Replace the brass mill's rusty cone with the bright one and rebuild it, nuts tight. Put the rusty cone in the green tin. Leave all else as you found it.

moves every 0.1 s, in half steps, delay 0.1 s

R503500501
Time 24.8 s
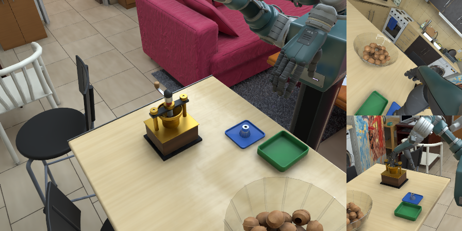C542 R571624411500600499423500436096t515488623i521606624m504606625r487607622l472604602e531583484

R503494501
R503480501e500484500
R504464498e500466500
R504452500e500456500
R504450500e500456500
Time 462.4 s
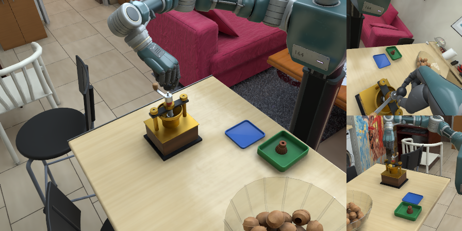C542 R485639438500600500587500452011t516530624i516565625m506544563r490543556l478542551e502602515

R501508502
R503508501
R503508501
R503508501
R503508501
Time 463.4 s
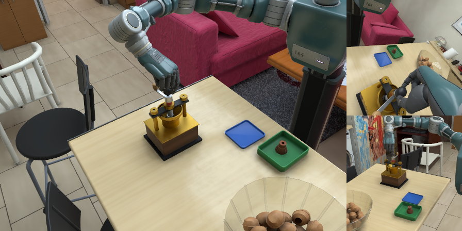C542 R484644439500600500588500452011t516530624i516565625m506544563r490543556l478542551e502604515

R503510501
hold
R503498501
hold
hold
hold
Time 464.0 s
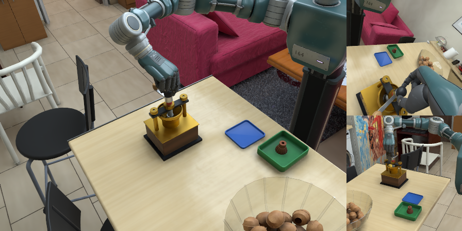C542 R484645438500600500588500452010t515530624i516566625m506544563r490543556l478542551e501605515

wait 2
Rt502510498i501487497m500501500
R504500500500512500500t502513496i502484495
R506502499500530500500t502514496i502483495
R504502500501560502500t501516496i502483495
R503502501501590502500e509494584
R503502501499606503500
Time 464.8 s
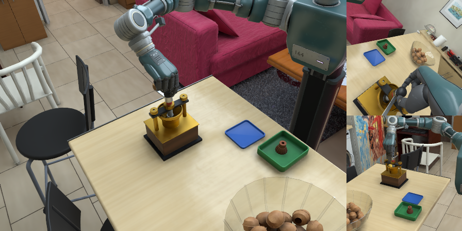C542 R484645438500600501568501427010t516530624i515565625m506545563r490543556l478542551e502605522

R503502501499608503500e522476578
R502502499498602501500e524464559
R502504499498594501500
R503504501500588500500e521458521
R501504502501586502500
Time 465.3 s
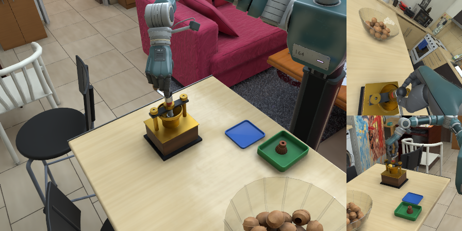C542 R485645438500600500485500401010t516530624i515565625m506545563r490543556l478542551e507598541

R503504501501584502500e509468491
R503504501501588502500e495496478
R502504499501592502500
R502504499501598502500
R502502499501604502500
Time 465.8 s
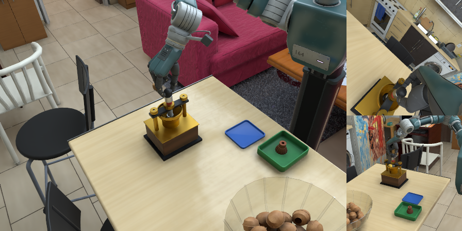C542 R485645438501600499419500442010t516530624i515564625m506545563r490543556l478542551e509591537

R502502499501608502500
R502504499503610501500
R502504499503610501500e508476391
R504502500503608501500e516478394
R504502500503592501500t501509498i501492498
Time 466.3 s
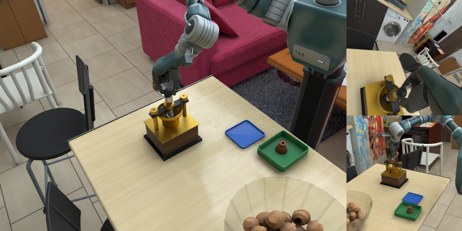C542 R485646438500600499406501534011t515529625i515564625m506545563r490543556l478542551e510583514

R504502500503566501500t501500500i500499500e512496438
R504502500t501499500i500501500
R504502500502492499500t501499500i500501500
R504502500502456499500t501498500i500502500
R503500501500424500500t501498500i500502500
